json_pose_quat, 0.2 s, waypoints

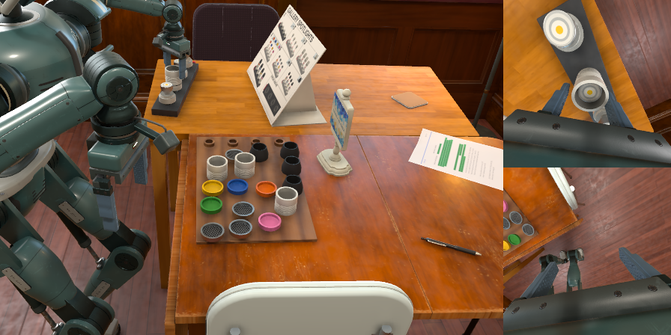R 399 -330 319, 1 0 -100, 0 -100 0, 110. L 159 607 89, 0 1 -100, -86 51 1, 62. Base. Camera 693 -911 838, -13 80 -58, 98 20 5
{"right": {"position": [0.399, -0.330, 0.319], "rotation": [0.000, 1.000, 0.000, 0.005], "gripper": 0.110}, "left": {"position": [0.159, 0.607, 0.089], "rotation": [0.002, -0.493, 0.870, 0.004], "gripper": 0.062}, "base": [0.000, 0.000, 0.000]}

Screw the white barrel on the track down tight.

{"right": {"position": [0.400, -0.330, 0.319]}, "left": {"position": [0.159, 0.606, 0.089], "rotation": [0.005, -0.697, 0.717, 0.003], "gripper": 0.061}}
